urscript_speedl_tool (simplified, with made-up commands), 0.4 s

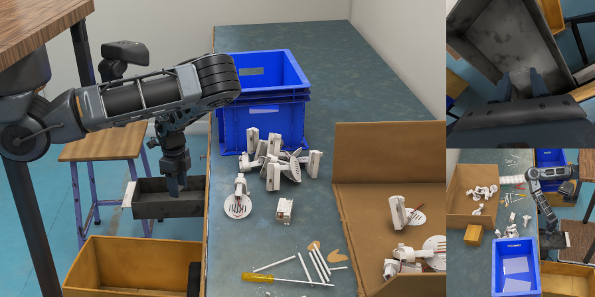R -175 819 1261, 0 100 0, 44 0 90, 39. Camera 881, -2 48 88, 100 5 0

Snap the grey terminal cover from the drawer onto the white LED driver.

speedl(in_tool([-0.119, 0.054, -0.214, -0.32, -0.15, 0.61]), a=5)
rq_move(176)
